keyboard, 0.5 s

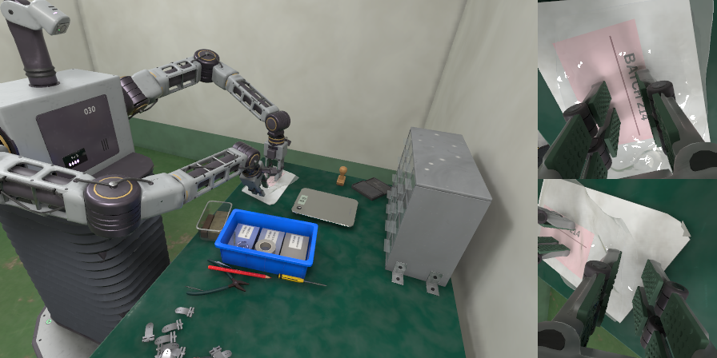R -7 618 930, 21 83 51, -31 55 -77, 25. L 50 641 1073, -1 100 0, 90 1 -43, 29. Camera 667, 2 53 85, 100 -5 0

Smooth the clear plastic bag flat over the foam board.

R> a30 r81 s49 k6 j2 z25 L> f3 z47
